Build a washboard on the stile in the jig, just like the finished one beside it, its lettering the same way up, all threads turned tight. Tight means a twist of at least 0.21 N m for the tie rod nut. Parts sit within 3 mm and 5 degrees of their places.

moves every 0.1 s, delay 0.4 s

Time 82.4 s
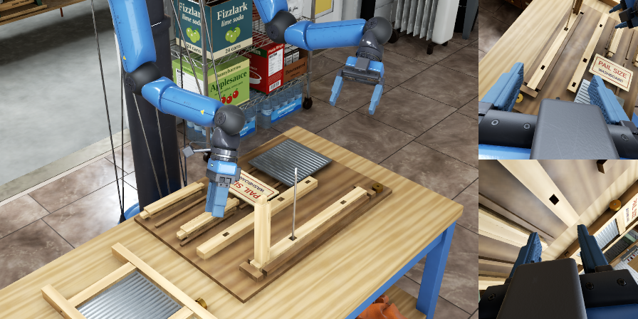C534 R482739549480583449533456416053e434688633 L571697604464560429410500544094e531678695

R492501507501495518500
R491500507500495518500
R492500506500495518500
R492499506500495518500
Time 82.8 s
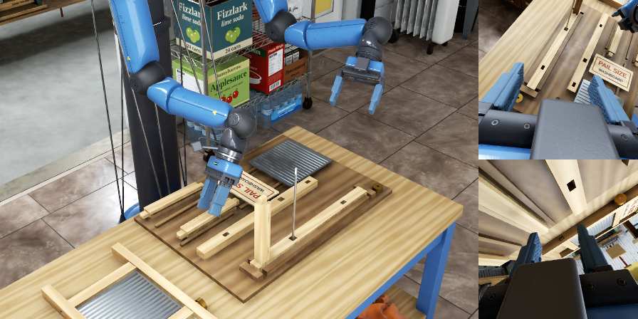C534 R478740552462575446550468420053e437688632 L571697604464560429410500544094e531678695

R493499506500495517500
R494500505500495515500
R495500504500497511500
R497499502500498507500
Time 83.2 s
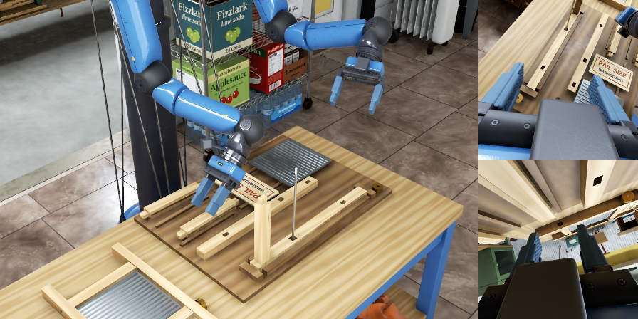C534 R475740555446562443563485424053e440687631 L571697604464560429410500544094e531678695

R499499501
hold
hold
R499504500
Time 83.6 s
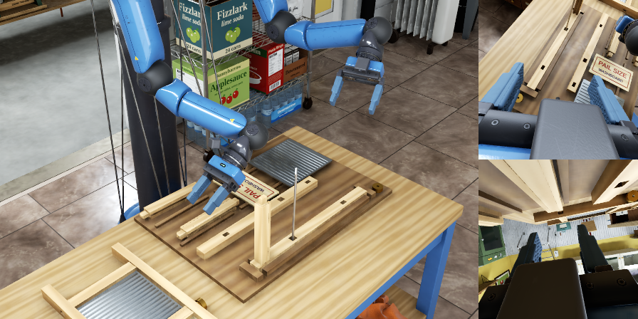C534 R472740557438550439570499428053e442687631 L571697604464560429410500544094e531678695

R499509500
R500514500
R500518500501500500500
R500519500
R500516500
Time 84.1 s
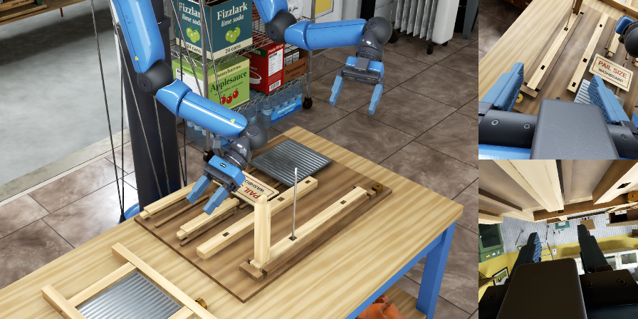C534 R472740557438550439570500429053e442687631 L571697604464560429410500544094e531678695

R500510500
R500506500
R499503500
hold
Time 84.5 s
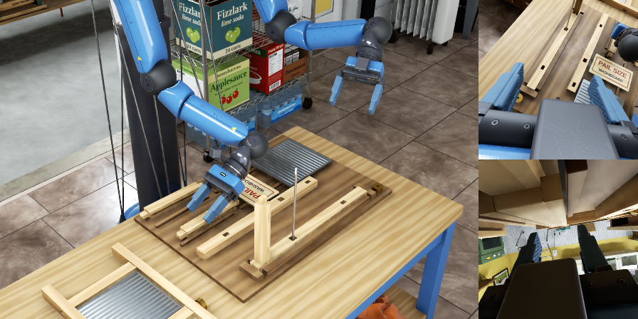C534 R472748557438550440570500428053e445686629 L571697604464560429410500544094e531678695

hold
R500500500500500500465
hold
hold
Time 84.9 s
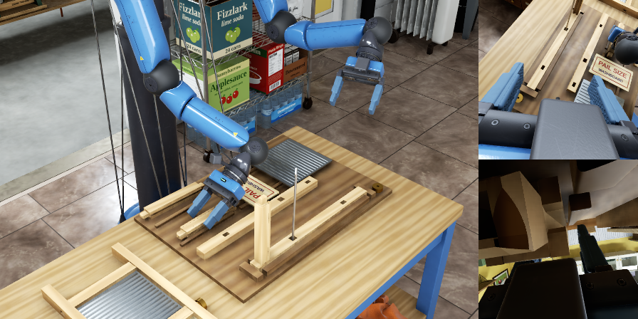C534 R472751557438550440570500429053e447686628 L571697604464560429410500544094e531678695

hold
hold
hold
hold
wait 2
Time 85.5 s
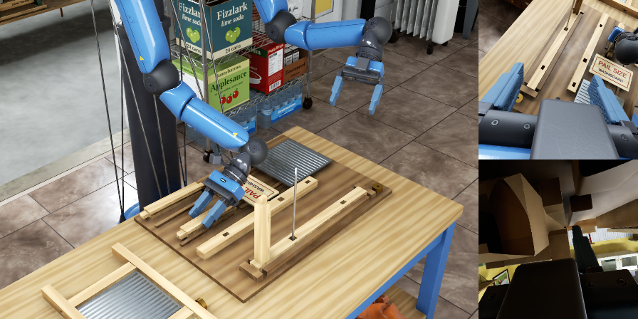C534 R472751557438550440570500429032e447686628 L571697604464560429410500544094e531678695

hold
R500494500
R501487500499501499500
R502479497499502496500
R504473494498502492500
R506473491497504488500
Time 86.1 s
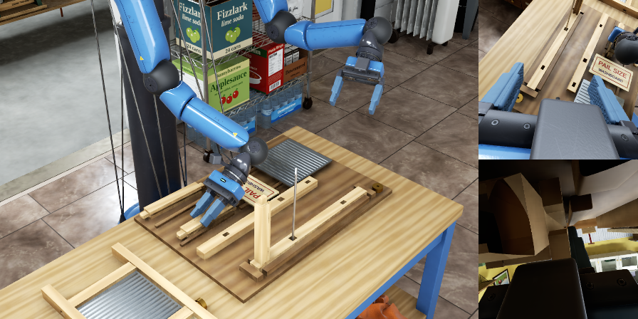C534 R472751557438550440570500429027e447686628 L571697604464560429410500544094e531678695

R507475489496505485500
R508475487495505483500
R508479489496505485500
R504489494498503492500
